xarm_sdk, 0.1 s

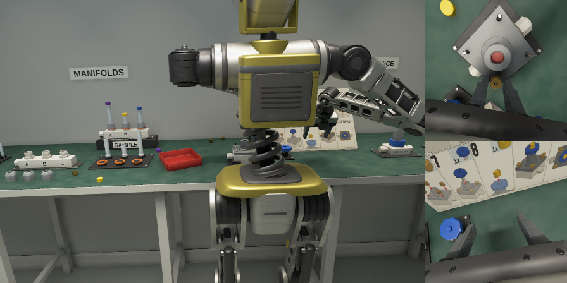R 392 -280 105, 52 -1 -85, -2 -100 0, 76. L 417 -15 79, -1 0 -100, 83 56 -1, 28. Base. Camera -751 155 451, 95 0 -30, -1 -100 -3
right.set_servo_cartesian([391.6, -279.6, 104.9, 179.8, -31.4, -1.1])
right.set_gripper_position(591)
left.set_servo_cartesian([416.6, -14.9, 79.0, -179.6, 0.0, 124.2])
left.set_gripper_position(213)
base.move(0.0, 0.0, 0.0)

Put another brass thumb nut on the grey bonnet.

right.set_servo_cartesian([391.6, -279.6, 105.0, 179.8, -31.4, -1.1])
left.set_servo_cartesian([417.5, -14.6, 96.0, -179.6, 0.0, 145.7])
base.move(-0.2, 0.0, 0.0)
